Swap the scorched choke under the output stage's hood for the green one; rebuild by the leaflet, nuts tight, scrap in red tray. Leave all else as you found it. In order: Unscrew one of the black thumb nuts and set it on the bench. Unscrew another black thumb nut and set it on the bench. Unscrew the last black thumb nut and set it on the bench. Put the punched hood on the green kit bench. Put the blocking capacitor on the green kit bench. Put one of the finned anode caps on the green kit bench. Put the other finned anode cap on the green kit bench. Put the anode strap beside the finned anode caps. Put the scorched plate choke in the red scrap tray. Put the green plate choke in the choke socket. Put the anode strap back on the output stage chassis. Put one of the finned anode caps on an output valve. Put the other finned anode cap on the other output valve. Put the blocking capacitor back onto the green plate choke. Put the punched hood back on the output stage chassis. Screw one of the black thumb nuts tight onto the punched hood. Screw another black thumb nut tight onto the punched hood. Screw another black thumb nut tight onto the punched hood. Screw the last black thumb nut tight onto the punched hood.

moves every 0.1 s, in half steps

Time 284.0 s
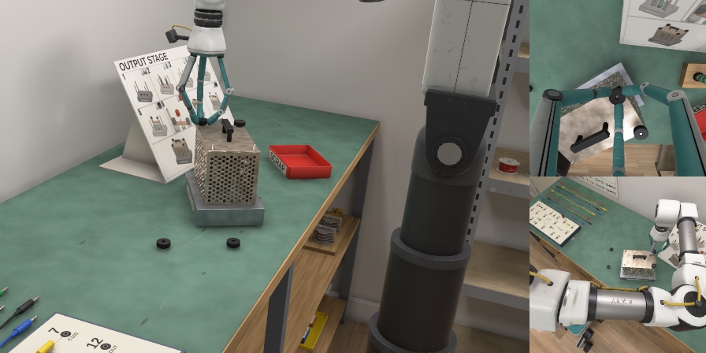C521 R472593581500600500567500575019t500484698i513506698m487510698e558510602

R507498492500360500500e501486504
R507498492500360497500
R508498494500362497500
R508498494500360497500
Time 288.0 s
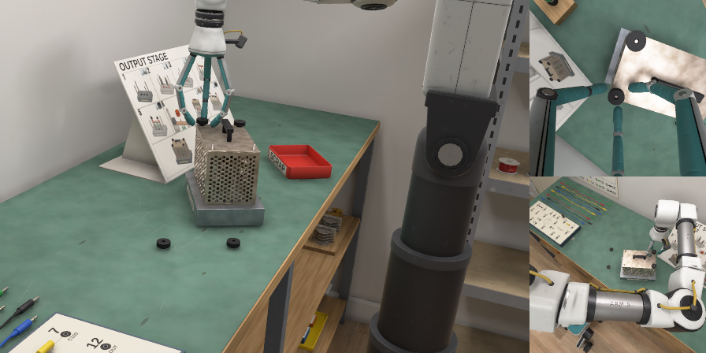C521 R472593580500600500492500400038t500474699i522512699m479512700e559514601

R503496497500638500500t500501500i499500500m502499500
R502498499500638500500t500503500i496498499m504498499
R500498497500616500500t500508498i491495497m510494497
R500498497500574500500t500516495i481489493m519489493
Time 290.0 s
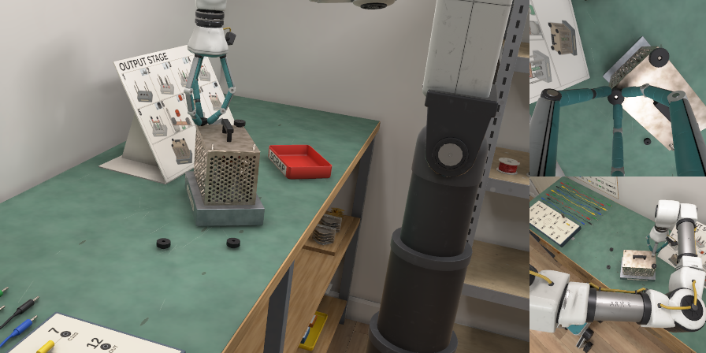C521 R473593580500600500556500417019t500482697i511507696m486508698e559514601

R501496494500362500500t500511497i490492496m517491494
R501496494500362500500t500513496i487491495m519490493
R502496496500360500500t500516495i483490493m520488492e501486504
R502496496500360500500m519488492
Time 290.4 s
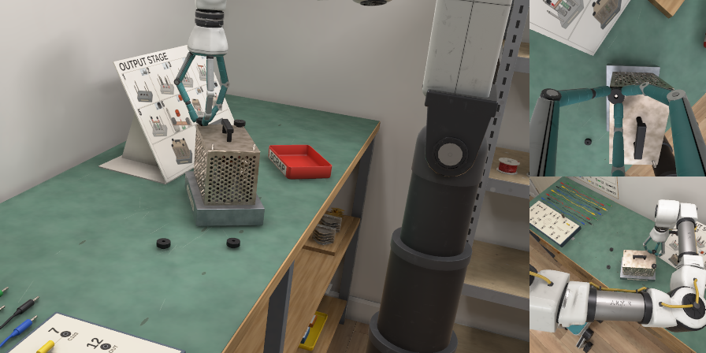C521 R472593581500600500599500484019t500482697i513505697m487509698e559512602

R501496494500360500500m518488492
R502496493500362500500
R502496493500362500500
R504496492499360498500
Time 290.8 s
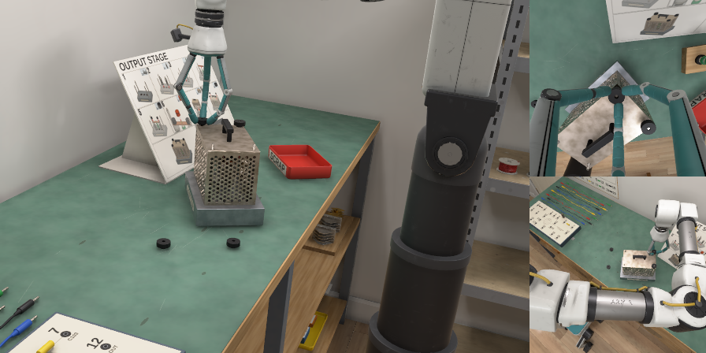C521 R472593581500600501580500560019t500482697i513506697m488509698e558510602

R504496492499360498500
R504496492499360498500i481490492m517487492
R504496492500360500500
R505496493500360500500
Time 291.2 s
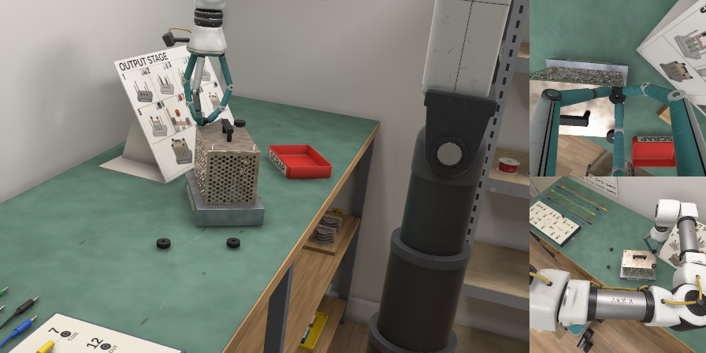C521 R472593581500600500512500599019t500483697i514507697m488510698e558509602

R507496492500360500500t500514495i480489491m517485492
R507496492499362498500
R507496492500362497500
R506496495500362497500e500488503
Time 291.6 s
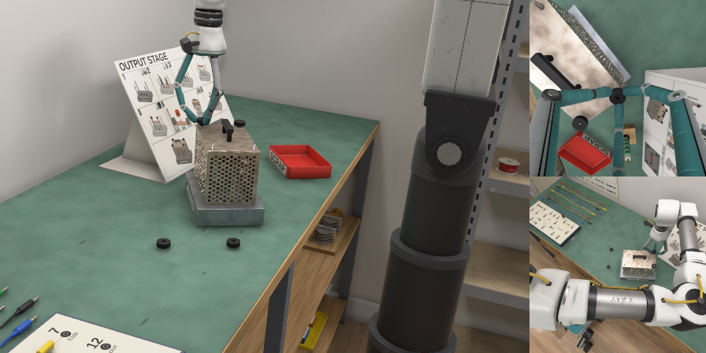C521 R472593580500600500436500577019t500484697i513508697m487510698e558508602

R506496495500368500500t500510497i485491494m514487494e500488503
R507498497500404500500t500503499i495497498m505496498
R507498497500446500500t500499500i501500500m501500500
Rt500498500i502500500m500501500
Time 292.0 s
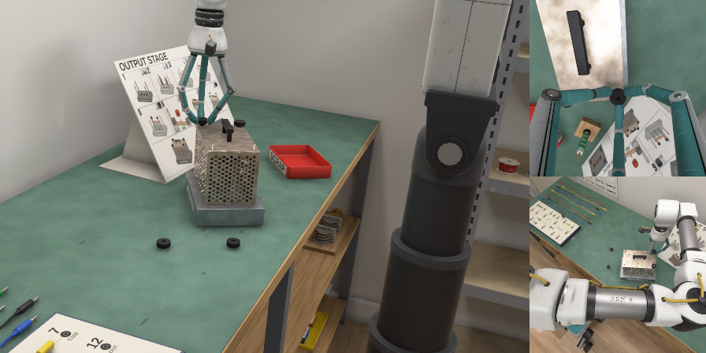C521 R472593580499600500406499535022t500483697i514510698m485511699e558506603

Rt500497500i502499500m500500499
Rt500497500i502499500m499500499
Ri503499500m498501499
hold
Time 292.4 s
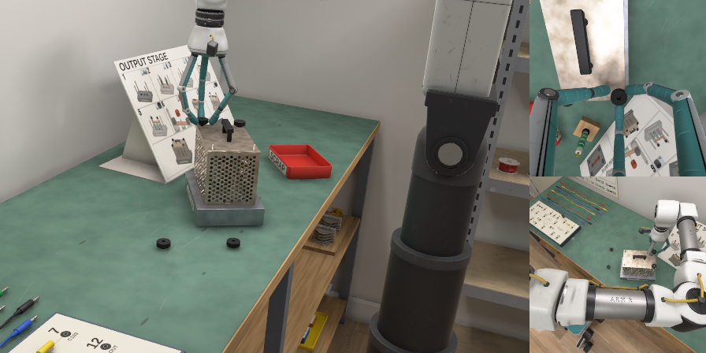C521 R472593580500600500406500534028t500480697i517510698m484513698e558506603

Rm498500500
Ri501501500
Rt500497501i503502501m496500501
R502496499t500496502i503503501
Rt500495502i503502501m496500501
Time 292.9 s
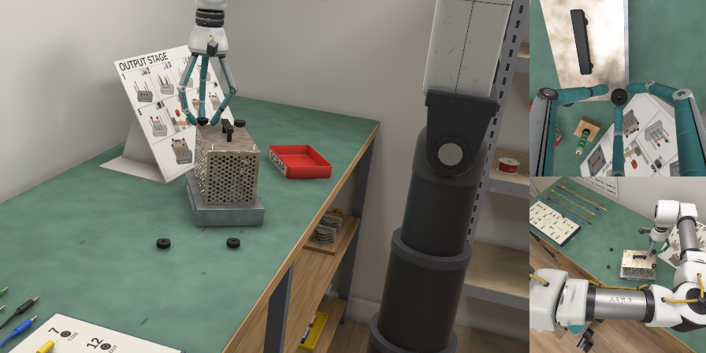C521 R473593580500600500406500534034t500477698i520512699m480513699e558506603

Ri502502501
hold
hold
R500496497500544500500
R500498497500590500500
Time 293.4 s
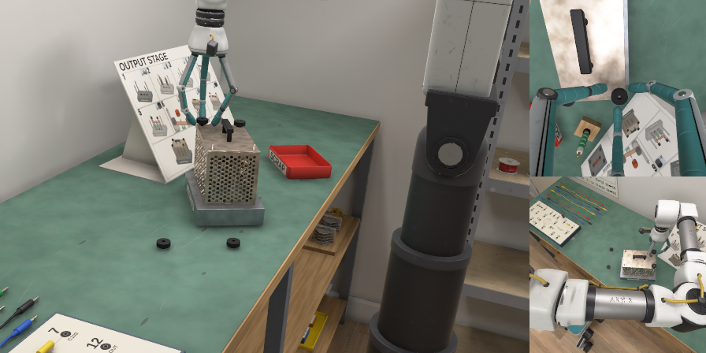C521 R473593580500600500408500539038t500475699i522513699m478512699e558506603

R502498496500624500500
R502498496500636500500
R502498496500638500500
R500498497500638500500
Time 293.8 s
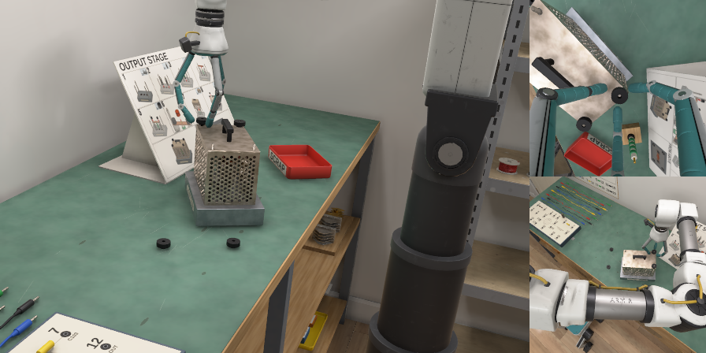C521 R473593580500600500459500591038t500475699i522513699m478512699e558508603

R500498497500638500500
R500496497500638500500
R503498497500640500500
R503496497501640502500
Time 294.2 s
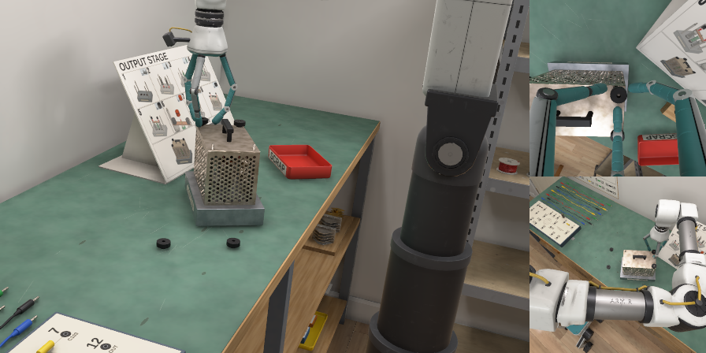C521 R473593580500600500537500593038t500475699i522513699m478512699e558509602

R502496496503640500500e503502500
R502498496502638499500
R500498497500638500500
R500498497500638500500
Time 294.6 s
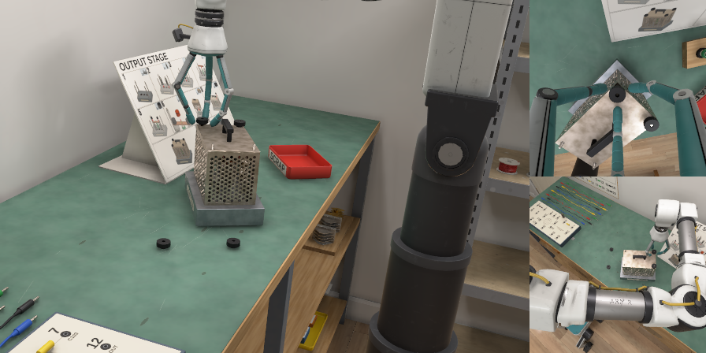C521 R473593580500600500593500537038t500475699i522513699m478512699e558510602

R502498499501638502500
R502496496501638502500
R502496496500640500500
R502496496500640500500
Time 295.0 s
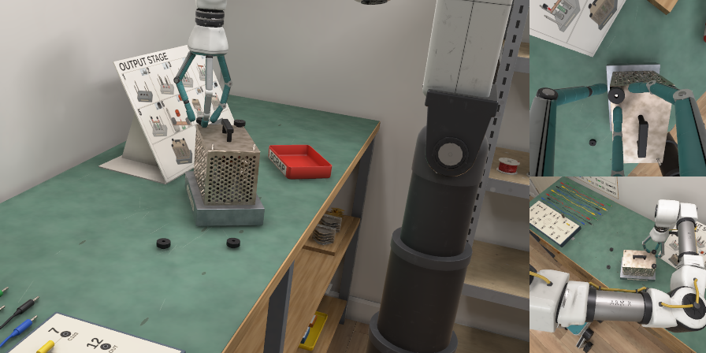C521 R472593580500600500591500458038t500475699i522513699m478512699e559512602

R502498499500640500500
R500498497500638500500
R502498496500638500500
R502496496500638500500t500502500i498498500m502499500
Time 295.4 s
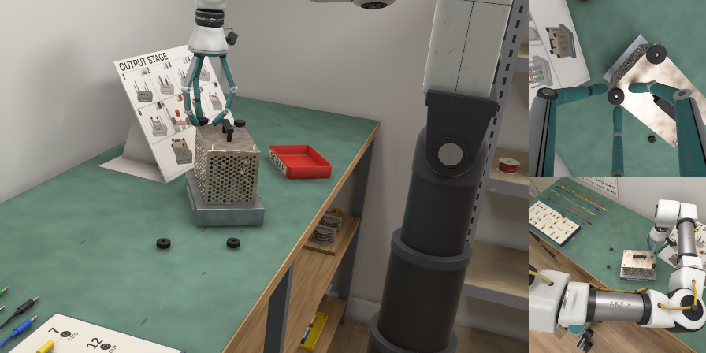C521 R472593580500600500532500405038t500475699i522513699m478512699e559514601

R502496496500640500500i497498499m503499499
R500498497500640500500t500508498i489493497m511494497e502506499
R500498497500638500500t500502500i498499500m502499500
R500496497500632500500t500504499i494497499m505497499
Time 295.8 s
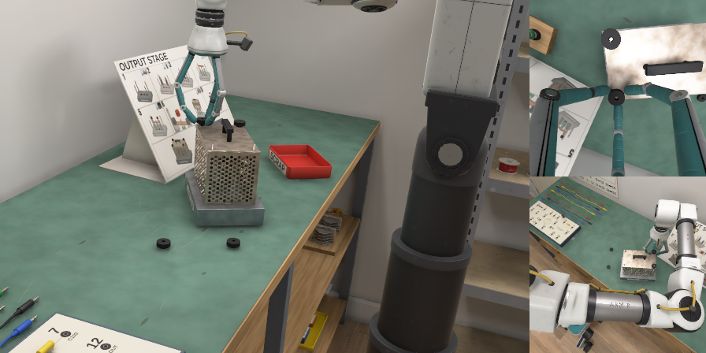C521 R472593580500600500454500411024t500481698i514508698m484511698e559515601

R502496499502596499500t500508498i490494497m511492497
R503498497502554499500t500516494i479488491m521486491
Rt500515495i480489491m521486491
Rt500513496
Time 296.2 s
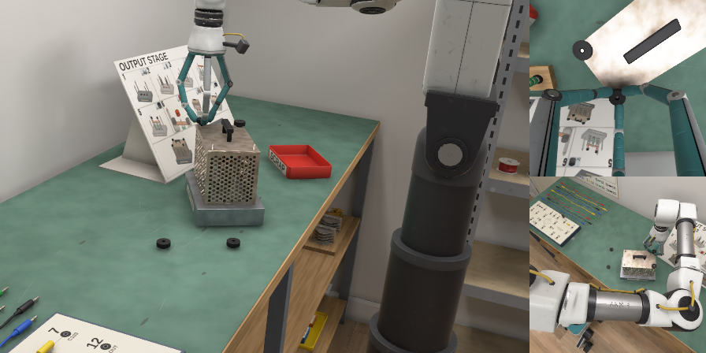C521 R472593580500600500421500439019t500485697i513506697m486511698e559516600

Rt500512496i480492492m520485491
hold
hold
R503496497500454500500i480493492
R503496497500410500500
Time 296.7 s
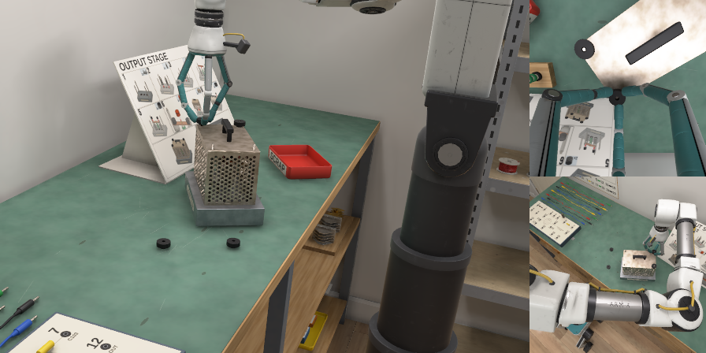C521 R472593580500600500429500430019t500485697i512507697m485510698e559516600

R503496497500374500500
R502496499500364500500
R502496499500362500500
R500496497500360500500i483491493m523487491
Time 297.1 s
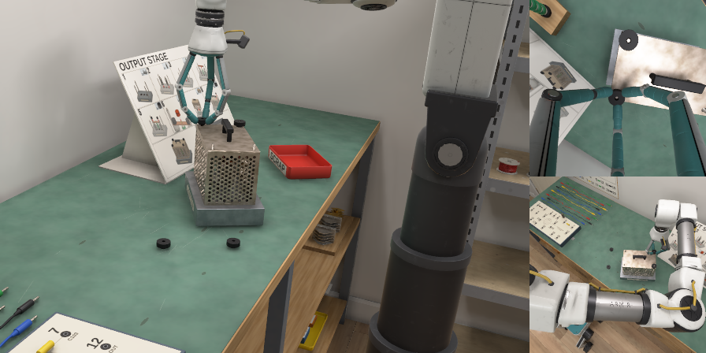C521 R473593580500600500499500400019t500484697i511507697m484509698e559515601

R500496497500360500500
R501496494500360500500
R501496494500362500500i482492493m522488491
R501496494500362500500
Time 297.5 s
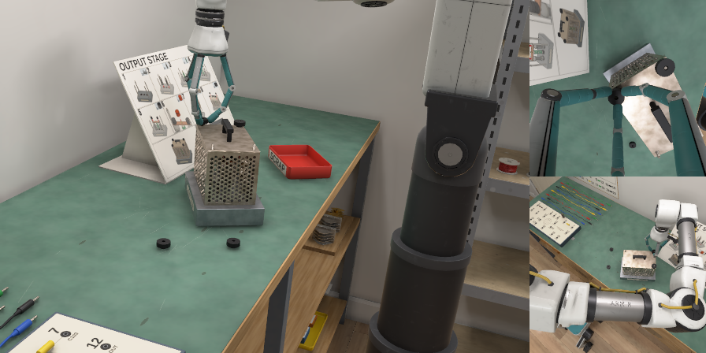C521 R473593581500600500572500430019t500483697i512506697m485509698e559513601

R501498494500360500500
R502498493500360500500
R502496493500360500500
R504496492500360500500
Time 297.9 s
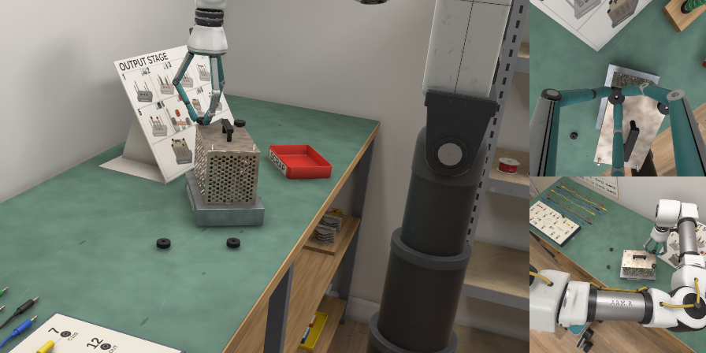C521 R472593581500600500600500504019t500483697i513506697m486509698e559511602

R504498492500360500500i480494493m521489492
R504498492500360500500
R507498492502360499500e497488503
R507498492502360499500i479494492m519488492e497488503
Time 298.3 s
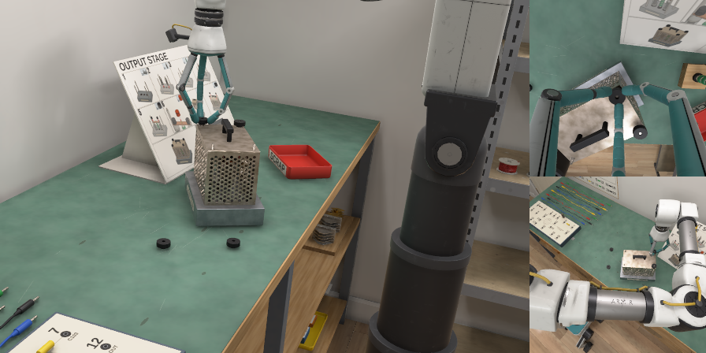C521 R472593581499600500566500575019t500484697i514506698m487510698e558510602

R507498492500360497500e501484504
R508498494499360498500e503490503
R508498494499360498500i477494491m519487491
R507498497499360498500
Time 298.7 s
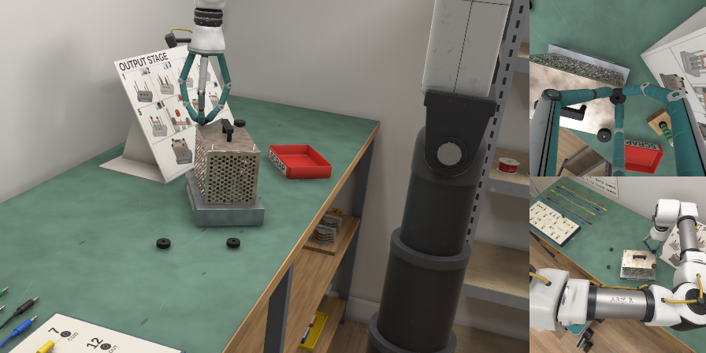C521 R472593580500600500490500600019t500485697i514507698m487511698e558508603

R507498497502360499500
R507498497502362499500
R507498497502362499500
R507496499499368498500t500511497i478492491m520485491
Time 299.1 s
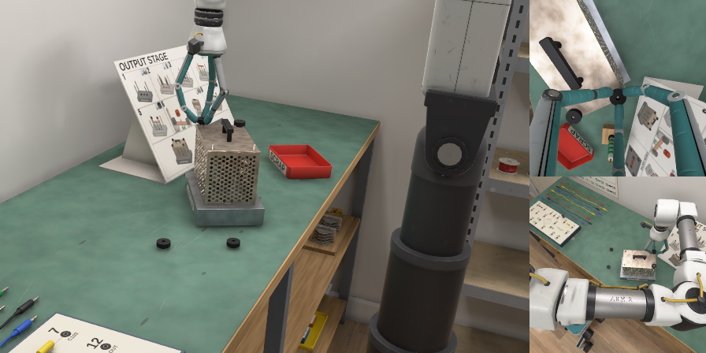C521 R472593580499600501421499562019t500485696i512508698m486511698e558507603

R507494499499406498500
R506492501499450498500
R504492499502482499500
hold
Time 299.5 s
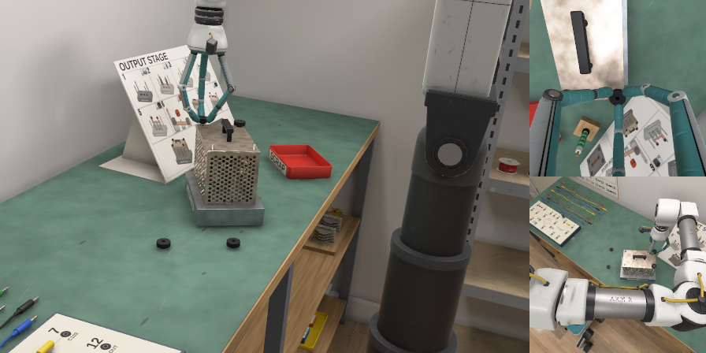C521 R472592580500600500406500534019t500485697i512508697m485510698e558506603

R504496499
hold
hold
R504474499
R502452493500506500500m522486490
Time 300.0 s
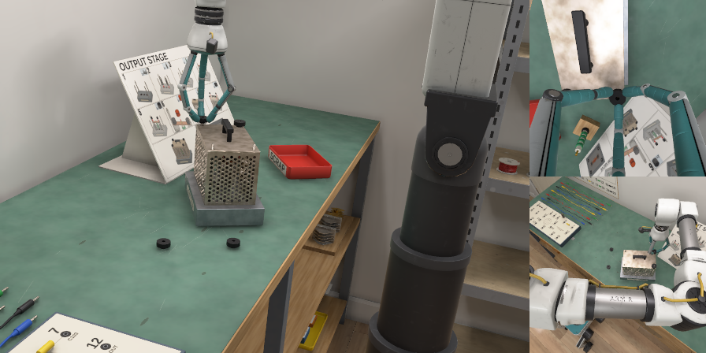C521 R472591580500600500406500533019t500485697i512508697m485510698e558506603

R492442465500528500500
R479450427500554500500i480493492m523487490
R464470395500578500500
R456484376502590499500
